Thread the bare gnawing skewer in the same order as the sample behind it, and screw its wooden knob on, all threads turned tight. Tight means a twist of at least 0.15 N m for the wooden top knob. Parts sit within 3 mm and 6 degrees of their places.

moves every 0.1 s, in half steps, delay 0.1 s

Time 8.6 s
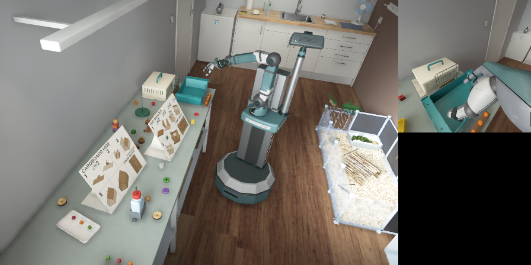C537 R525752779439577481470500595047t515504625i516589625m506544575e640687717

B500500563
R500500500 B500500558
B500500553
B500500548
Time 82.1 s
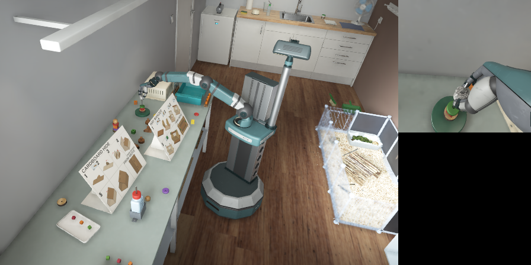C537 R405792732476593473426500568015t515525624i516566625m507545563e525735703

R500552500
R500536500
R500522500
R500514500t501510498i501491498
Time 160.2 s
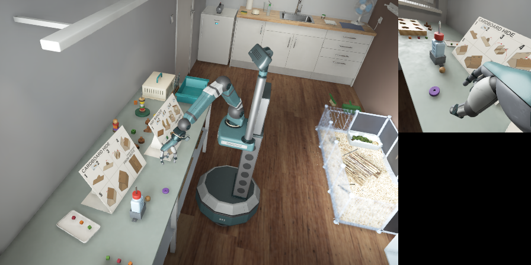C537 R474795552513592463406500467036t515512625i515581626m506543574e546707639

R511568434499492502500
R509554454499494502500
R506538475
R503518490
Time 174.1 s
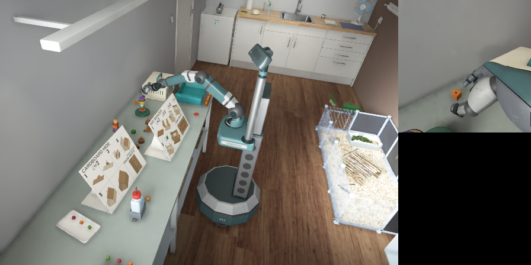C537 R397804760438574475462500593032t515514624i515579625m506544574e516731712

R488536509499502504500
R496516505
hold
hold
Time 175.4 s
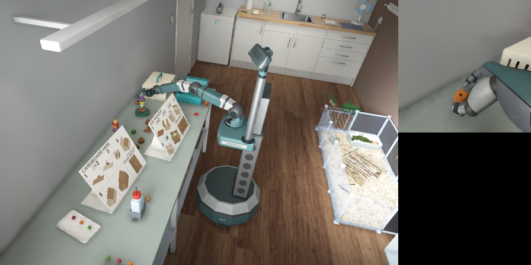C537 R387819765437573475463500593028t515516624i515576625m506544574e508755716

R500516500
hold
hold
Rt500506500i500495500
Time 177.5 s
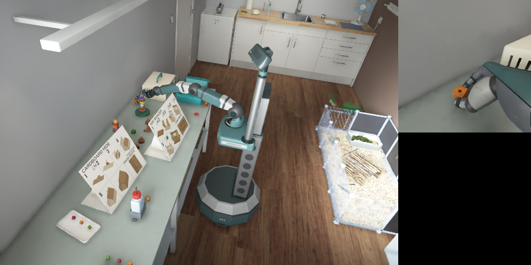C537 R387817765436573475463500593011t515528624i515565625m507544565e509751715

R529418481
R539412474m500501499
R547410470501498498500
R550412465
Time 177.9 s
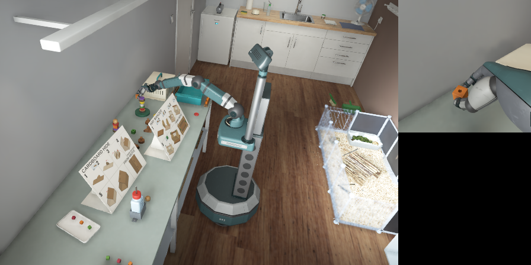C537 R394799761436573475463500593011t515528624i515565625m507544563e516730711

R552418459
R552422454498498499500
R551426448498496499500
R548430441501494498500
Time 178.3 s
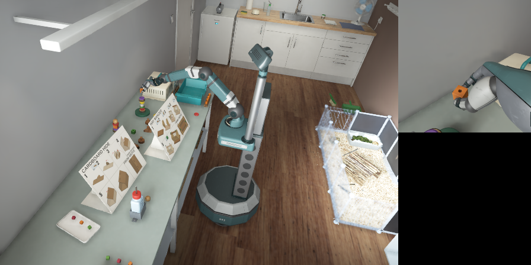C537 R405782752437573474462500592011t515528624i515565625m507545563e528712704

R543436438501494498500
R535446439498494499500
R524468451498494499500
R512492467
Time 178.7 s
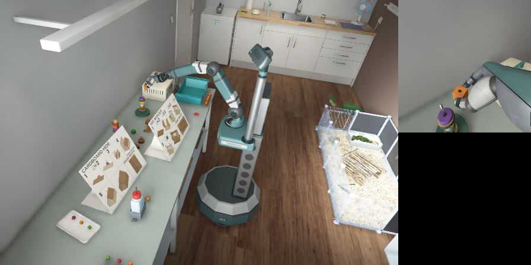C537 R414769739438573471458500591011t515528624i515565625m507545563e538702697

R503502482
R500500493500498500500
hold
hold
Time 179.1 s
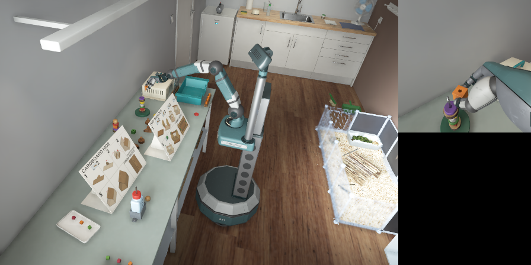C537 R416769736438573470456500590011t515528624i515565625m507545563e539701696

R486502495500498500500
R473504490500496500500
R463506486500496500500
R465506484500496500500
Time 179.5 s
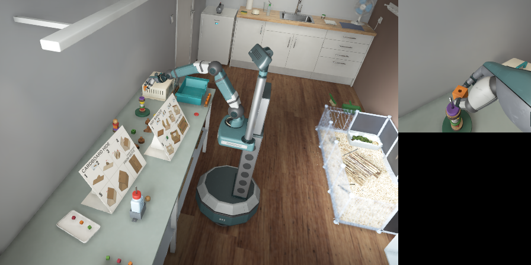C537 R412769735439573469455500589011t515528624i515565625m507545563e536703697

R472508487500496500500
R480510490
R491512496
R498514499
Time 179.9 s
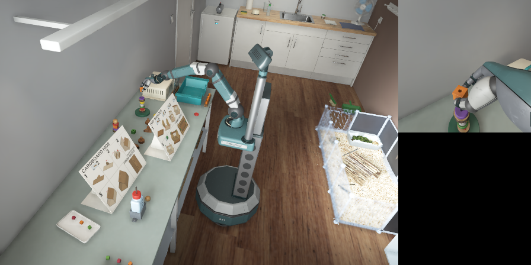C537 R406771732440573468453500588011t515528624i515565625m507545563e532706697

R500514500
R499514502
R500516500
R500520500
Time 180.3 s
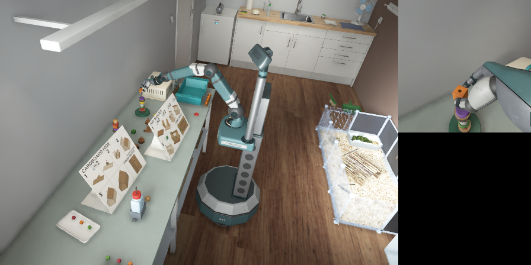C537 R406774732440573468453500588011t515528624i515565625m507545563e531707697

R500530500
R500536500
R500536500
R500528500
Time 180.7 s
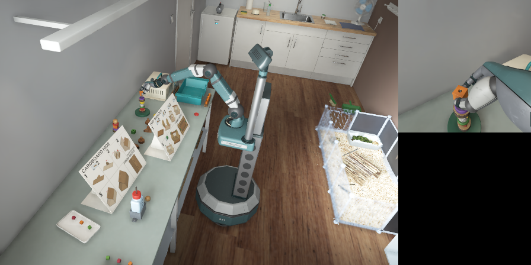C537 R406781732440573468453500588011t515528624i515565625m507545563e529709698

R500520500
R500510500t501509498i502491498
Rt500503499i500497499
R500502500t500499500i500501500
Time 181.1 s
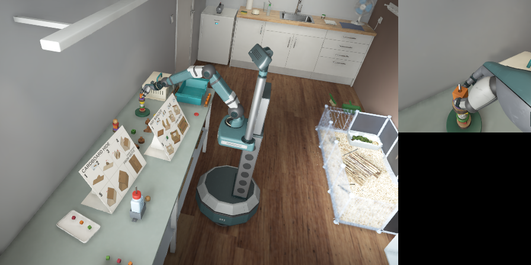C537 R406785732440573468453500588012t515528624i515565625m507545563e528710698

Rt500497500i500503500
Rt500495500i500505500
Rt500494500i500506500m500499505
Rt500497500i500504500m500498507
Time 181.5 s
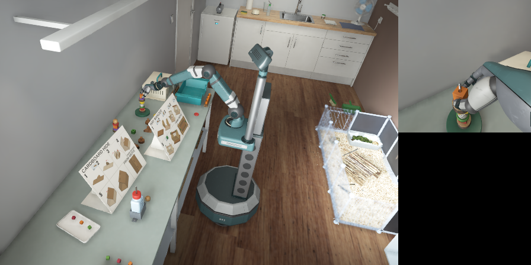C537 R406785732440573468453500588018t515524624i515569625m507545563e528710698

Rm500498507
Rm500500506
Rm500501504
Rm500501503
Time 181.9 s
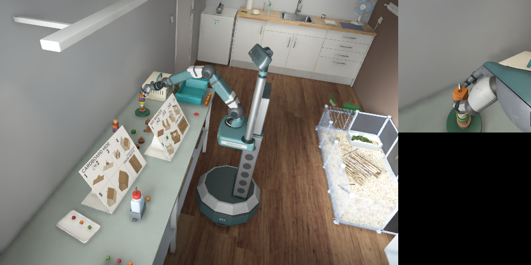C537 R406785732440573468453500588021t515522624i515572625m507543572e528710698

hold
hold
R510486507500502500500
R522470514
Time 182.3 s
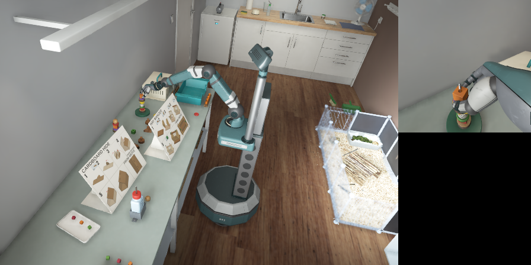C537 R407784733440573468453500588021t515522624i515572625m507544574e529709698

R542452521500506500500
R557444527501506498500t500494500i500506500
R564462527504502491500t501490500i500510500
R565490526509498482500i500508500
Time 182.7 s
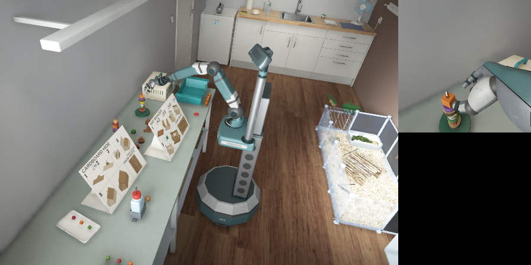C537 R418774738440575471456499590028t515517624i515578626m507544574e539702697

R551506518512490477500t500495500
R539510514515484473500
R533514509516480472500
R533514509515480476500
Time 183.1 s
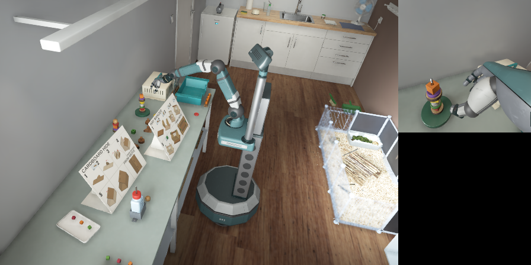C537 R428777741459587474447500584035t515512624i515581625m507544574e542699697

R533512509510486483500
R528512509505492489500
R516508505
hold
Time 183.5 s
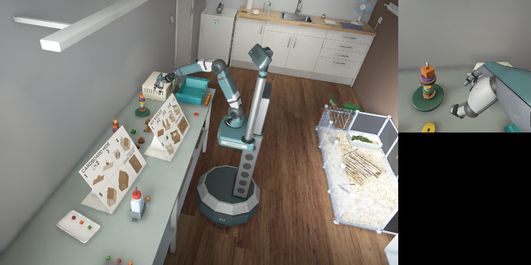C537 R435779743469592477441500581035t515512624i515581625m507544574e544699698

R500500500500500500500
hold
B499500500
B491500500
B477500500
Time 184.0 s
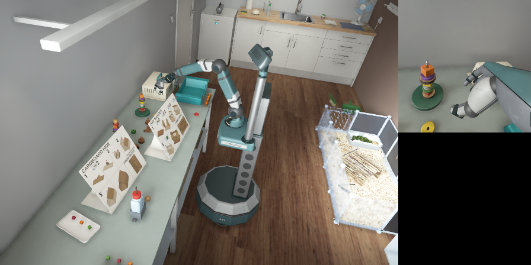C537 R435780743469592477441500581035t515512624i515581625m507544574e545699697

B462500500
B451500500
B446500500
B447500500
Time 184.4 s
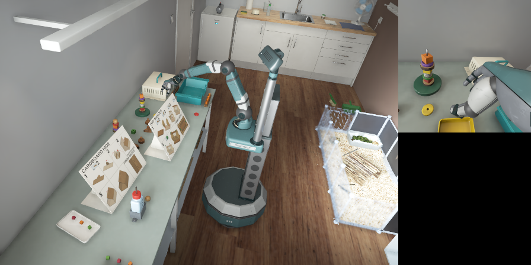C537 R455779738469592477441500581035t515512624i515581625m507544574e565699693

B453500500
B464500500
B479500500
hold
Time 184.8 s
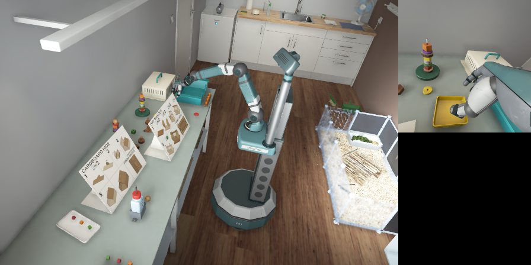C537 R471779734468592477441500581035t515512624i515581625m507544574e580699689

hold
hold
hold
hold
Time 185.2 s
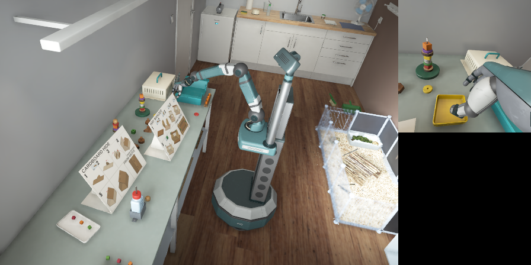C537 R471779734468592477441500581035t515512624i515581625m507544574e580699689

hold
R514508501
R534516500500502500500
R559528501500506500500
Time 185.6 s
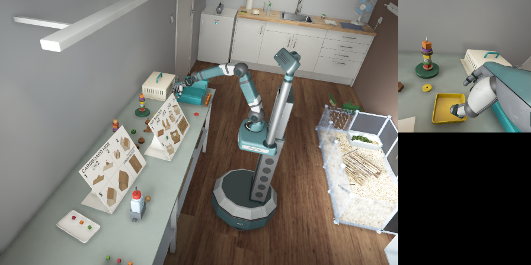C537 R474781734468592477441500581035t515512624i515581625m507544574e582697689

R578538502500508500500
R590544502500508500500
R598546502500510500500
R599546503498510499500
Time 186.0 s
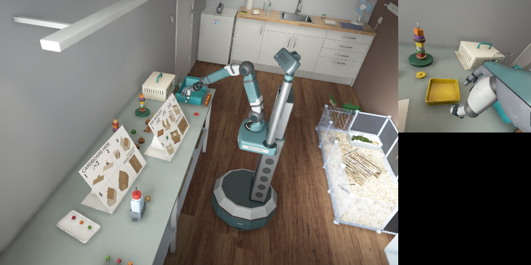C537 R493790735466592479447499585035t515512624i515581625m507544574e591693686

R598546505500512497500
R600546506501512498500
R600544506501512498500
R595542505498514499500
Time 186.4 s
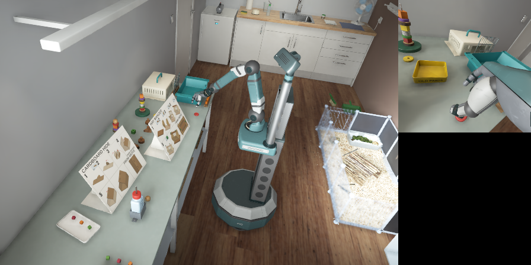C537 R514800735465592483455499589035t515512624i515581625m507544574e599690684

R585542506498514499500
R559540504501510498500
R532532504
R515518503
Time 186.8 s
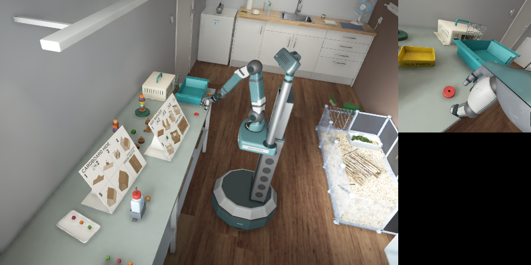C537 R527808736464592485461500592035t515512624i515581625m507544574e601690685

R506506502
hold
hold
R488506503
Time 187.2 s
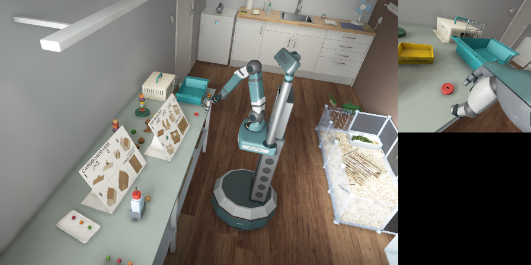C537 R528809736464592485461500592035t515512624i515581625m507544574e600690686

R475514507500498500500
R458522509500496500500
R450530510500494500500
R454538508
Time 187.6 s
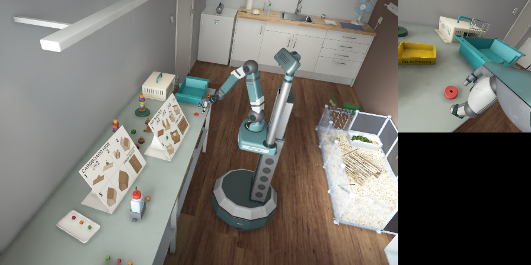C537 R520814738465592484459500591035t515512624i515581625m507544574e592694691

R465540507500496500500
R479536505
R492528501
R498516499
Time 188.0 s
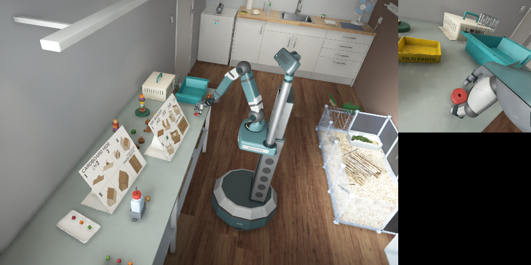C537 R515822739465592483457500590035t515512624i515581625m507544574e585699696

hold
hold
Rt500507500i500494500
Rt500513500i500488500
Rt500513500i500488500
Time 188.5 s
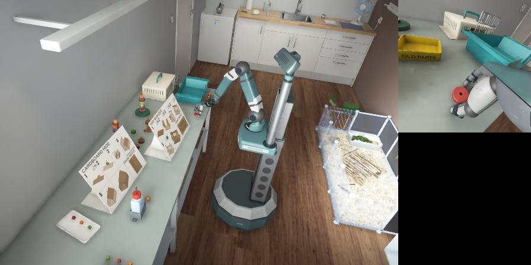C537 R515822739465592483457500590030t515515624i515578626m507544574e584699696

Rt500510500
Rt500501499i500496499
Rt501506499i501491498m500500497
Rt501510497i502487496
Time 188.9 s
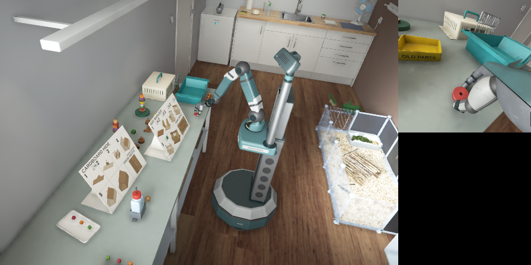C537 R515822739465592483457500590021t515522624i515571626m507544574e584699696

Rt501512497i502488497m500500497
Rt501514497i501487497m500500497
Ri501488498m500500497
Rm500500497
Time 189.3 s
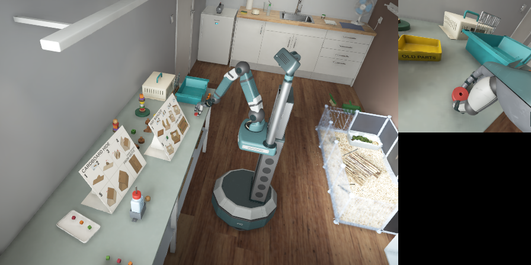C537 R515822739465592483457500590020t515522624i515570625m507544570e584699696

Rm500500497
hold
R500498500i502487497m500500497
R500486500
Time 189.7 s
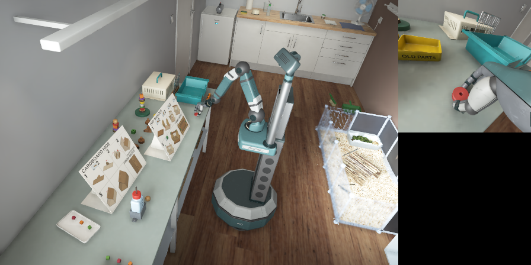C537 R515822739465592483457500590019t515522624i515570625m507544566e584699696

R498472499
R490456497500498500500m500501498
R475444497500496500500
R452438494500494500500
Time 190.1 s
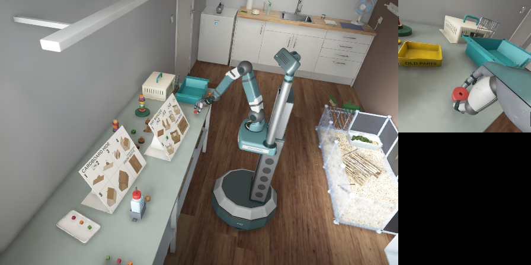C537 R513813738465592483456500590020t515522624i515570625m507545563e589695692

R432438492500490500500
R421440489500488500500
R418442487500488500500
R419444485499490502500
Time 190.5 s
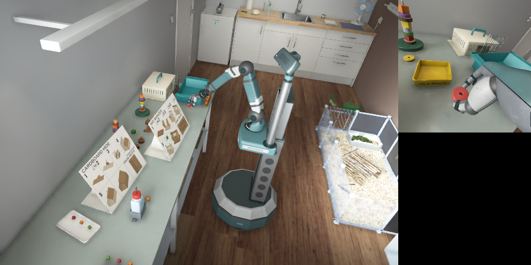C537 R497800736467592480448500586020t515522624i515570625m507545563e588695689

R419444485499490502500
R418442487500490500500
R419442488500490500500
R425446490500492503500
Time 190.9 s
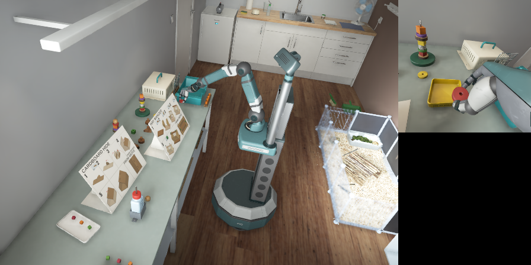C537 R479788734469592477442501582020t515522624i515570625m507545563e583697689

R434450491500494503500
R452462494500496500500
R466476495
R482488497
